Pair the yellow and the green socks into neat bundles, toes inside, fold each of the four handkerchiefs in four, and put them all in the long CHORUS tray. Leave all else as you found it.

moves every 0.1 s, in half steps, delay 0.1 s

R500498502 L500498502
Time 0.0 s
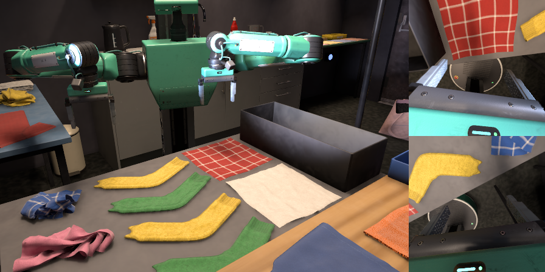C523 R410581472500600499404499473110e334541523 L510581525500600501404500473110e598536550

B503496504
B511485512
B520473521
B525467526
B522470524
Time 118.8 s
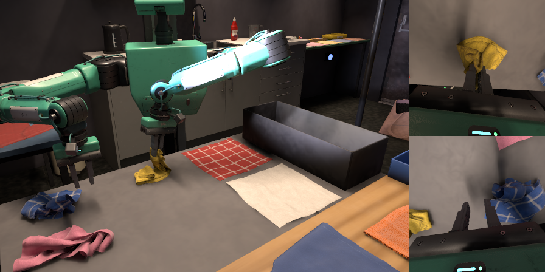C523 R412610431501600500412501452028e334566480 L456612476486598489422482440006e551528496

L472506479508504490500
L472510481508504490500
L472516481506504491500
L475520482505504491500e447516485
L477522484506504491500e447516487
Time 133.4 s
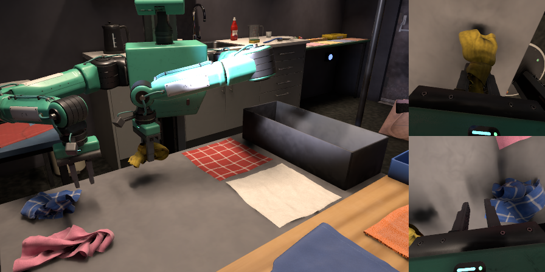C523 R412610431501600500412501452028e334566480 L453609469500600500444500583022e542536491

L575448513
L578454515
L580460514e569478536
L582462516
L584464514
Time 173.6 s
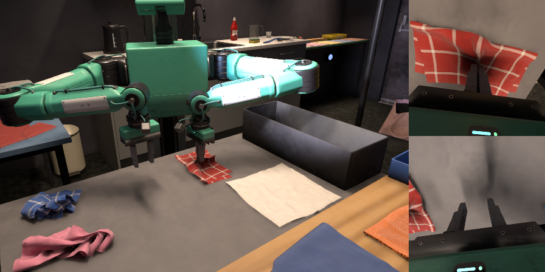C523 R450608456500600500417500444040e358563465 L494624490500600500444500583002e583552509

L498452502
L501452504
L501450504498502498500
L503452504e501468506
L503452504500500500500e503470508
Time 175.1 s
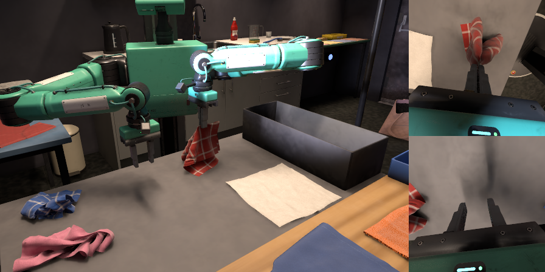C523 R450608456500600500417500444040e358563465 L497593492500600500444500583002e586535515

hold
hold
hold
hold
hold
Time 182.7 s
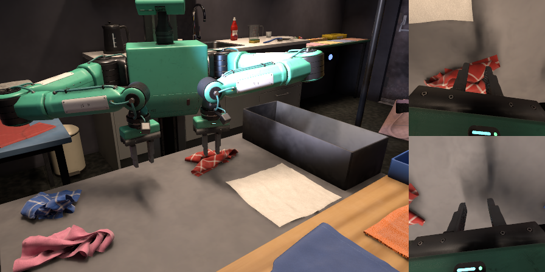C523 R450608456500600500417500444040e358562465 L503612477500600500405500469030e588544514

L475522496498462500500
L477524498500464502500
L480522500500464502500e483506485
L484520499500464500500e485506486
L488520500500464500500e490510490
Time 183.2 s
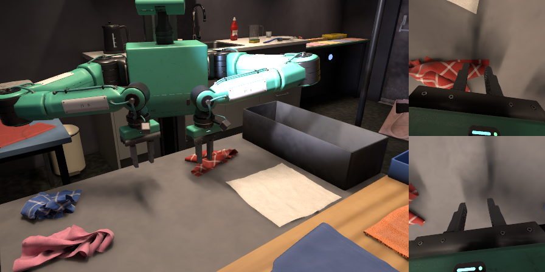C523 R450608456500600500417500444040e358563465 L497618476500600500421500439030e583547510

L494528501500474500500
L498534500498486500500
L498532502
L500524502
L500514502500500500500
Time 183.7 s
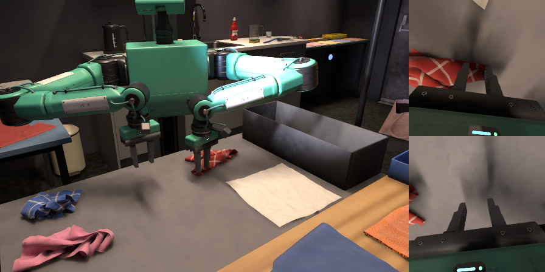C523 R450608456500600500417500444040e358562465 L496626476500600499431500427030e581551508

hold
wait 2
L500500502
L500506502
L500512502
L500512502
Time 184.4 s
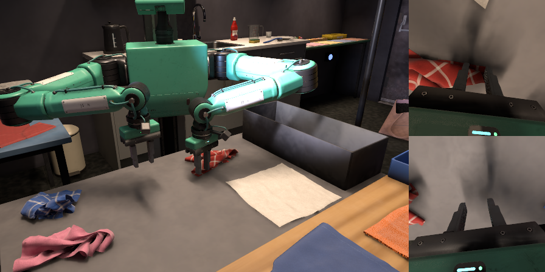C523 R449608456500600500417500444040e358562465 L496628476500600499431500427030e581552507

L500510502
L498506502
hold
hold
hold
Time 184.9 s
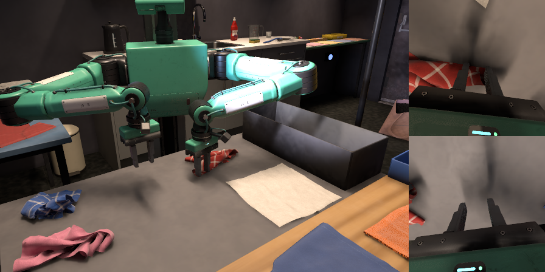C523 R450608456500600500417500444040e358562465 L496629476500600500431500427030e581553507

L500504502
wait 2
L500504502500500500490
L500504502500500500490
L498504502500500500490
L498502502498500500490
L500504502498500500493
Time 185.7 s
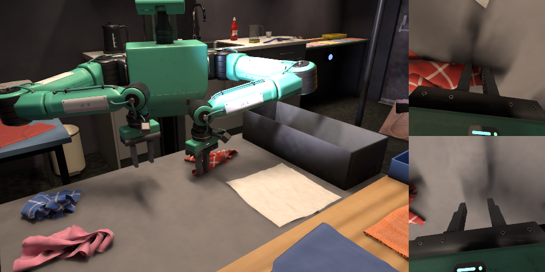C523 R449608456500600500417500444040e358562465 L496629476501600500431501427013e580553507

L500504502500500502494
hold
hold
hold
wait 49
R495498509500500502490 L498496498
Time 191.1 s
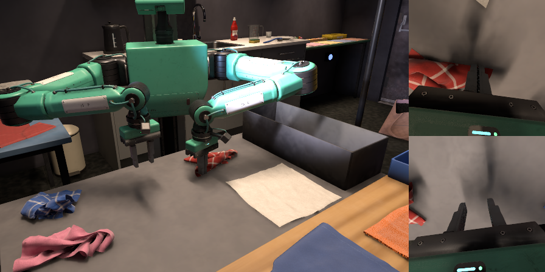C523 R449608456500600500417500444040e358562465 L496629476500600500431500427002e581554507

R491498518 L497486492498502498500
R487500529 L495476483498504498500
R486500537 L493468475498506500500
R487498541 L494470467500506500500
R489498543e487494504 L495476462500506500500
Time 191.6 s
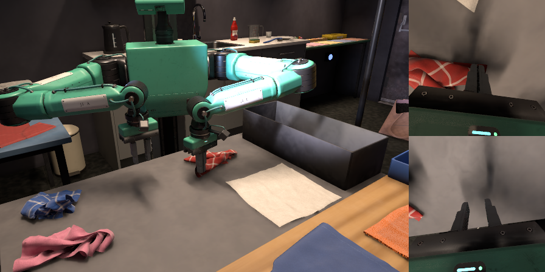C523 R447608462499600500417499444030e356563466 L494624471500600499429500429002e579552506

R493498540 L499484458500506500500
R499498539 L503488457500506500500
R502498536 L506490456498506500500
R504500536 L506492456498506500500e488496492
R506498533 L506494456e488496492
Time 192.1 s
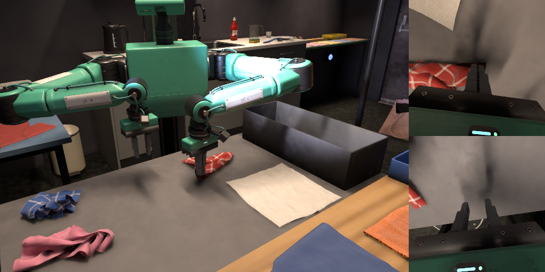C523 R446608473499600500417499445030e355562467 L495621459500600499425500434002e575550503

R508498533 L507494458500504500500e486500490
R510498531 L509494458500504500500e486506490
R510500531 L509494458500504500500e486506490
R507500529 L508496462e484500491
R507498525 L506498466498502500500
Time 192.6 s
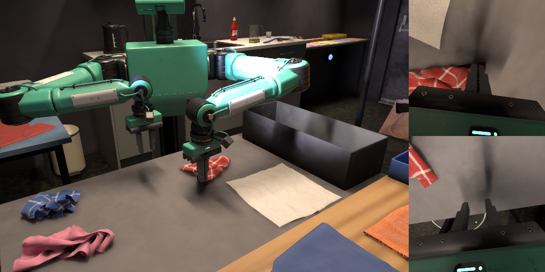C523 R448608480499600500417499445030e357562465 L496620448500600500423500436002e572551502

R505498519 L506498475498502500500
R504496513500498500500 L503496483
L501498492
L500498498
hold
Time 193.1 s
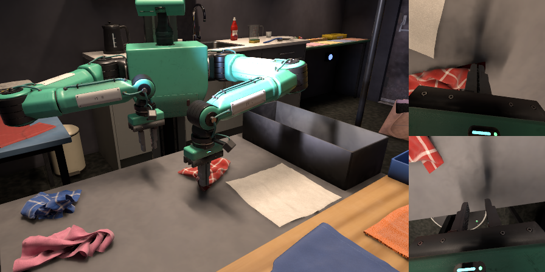C523 R449608483499600500417499444030e360562464 L497620443500600499423500437002e570551500

hold
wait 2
R515500503500496498496 L500498502500504500500
R531500505500492498500 L500498502500508500500
R548504506497488496500 L500498502500512500500
R556506506495484497500 L500496502500516500500
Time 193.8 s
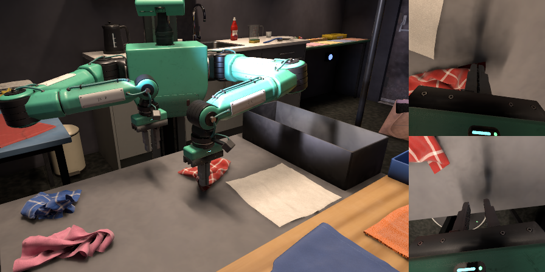C523 R455609483501600499420500440026e365563462 L497620443500600499420500441002e570551500

R562510507495480497500 L500496502500518500500
R562514505495478495500 L500496502502520500500
R559520502495476495500 L500498502502522500500
R554524496497476494500 L500498502500524500500
R550532493497480494500e540516497 L500498502500526500500
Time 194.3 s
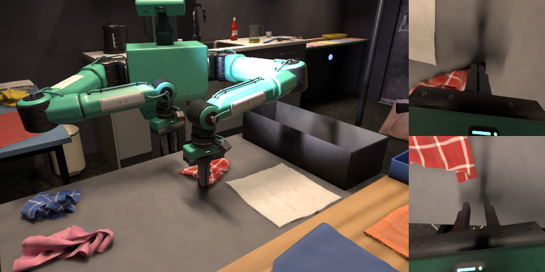C523 R470613483505600496434500425026e380566459 L497620443500600500410500457002e570551500

R543538492497484496500 L500498502500526500500
R535540492497488496500 L498498502500522500500
R525540493500490498500 L500500502500518500500
R515530493500492498500 L500498502500514500500
R507522495498494498500 L500496502500510500500
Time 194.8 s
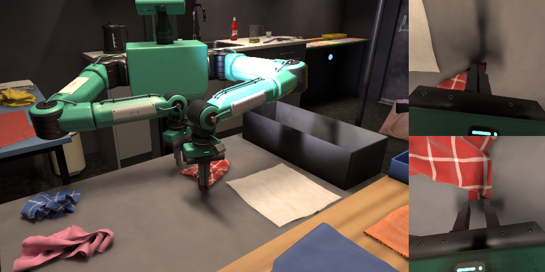C523 R478622481507600496442501419026e385570459 L498620443500600501404500473002e570551500

R502512498498496498500
hold
R500498502
hold
R500498502
R500504502
R500510502
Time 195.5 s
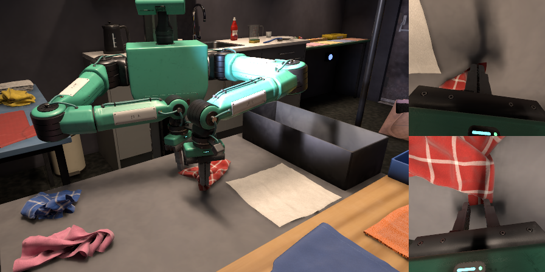C523 R479625480508600495444500417026e386572459 L498619443500600501403500476002e570551500

R500512500
R500512500
R500510502
R500506502
R500506502
